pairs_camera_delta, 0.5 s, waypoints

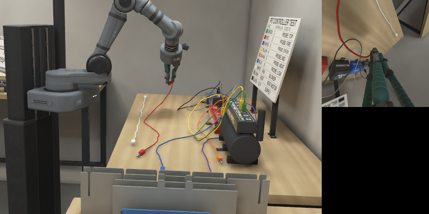R 42 -134 1960, -3 68 74, -99 -13 8, 16. Base. Camera 1347, 3 -97 -23

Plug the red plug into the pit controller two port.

position x=+129 y=-22 z=-149 rotation rx=-25.7 ry=-11.9 rz=-18.5 grip=-16 | base forward=+0 left=+0 turn_left=+0.0
